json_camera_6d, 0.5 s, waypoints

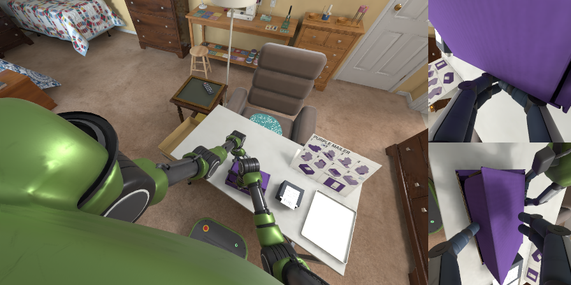R 171 201 899, 21 14 97, 40 -92 4, 66, tips 0 -44 145, 12 40 146, -12 40 146. L 216 136 1031, 58 68 44, -68 11 72, 0, tips 0 7 144, 12 -2 146, -12 -2 146. Base. Camera 1720, 0 -54 -84
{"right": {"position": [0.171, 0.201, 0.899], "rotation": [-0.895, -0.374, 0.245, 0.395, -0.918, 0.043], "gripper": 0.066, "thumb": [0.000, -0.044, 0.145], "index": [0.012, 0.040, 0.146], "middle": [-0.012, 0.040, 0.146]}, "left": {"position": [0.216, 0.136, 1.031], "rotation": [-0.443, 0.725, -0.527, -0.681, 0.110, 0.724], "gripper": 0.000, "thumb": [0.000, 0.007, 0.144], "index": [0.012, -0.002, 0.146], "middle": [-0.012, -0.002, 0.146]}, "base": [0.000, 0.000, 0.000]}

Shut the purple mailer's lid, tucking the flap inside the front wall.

{"right": {"position": [0.172, 0.199, 0.901], "rotation": [-0.894, -0.377, 0.241, 0.395, -0.918, 0.028], "gripper": 0.049, "thumb": [0.000, -0.037, 0.145], "index": [0.012, 0.040, 0.147], "middle": [-0.012, 0.040, 0.146]}, "left": {"position": [0.215, 0.138, 1.031], "rotation": [-0.443, 0.729, -0.522, -0.680, 0.106, 0.725], "gripper": 0.000, "thumb": [0.000, 0.006, 0.144], "index": [0.012, -0.001, 0.145], "middle": [-0.012, -0.001, 0.146]}, "base": [0.000, 0.000, 0.000]}
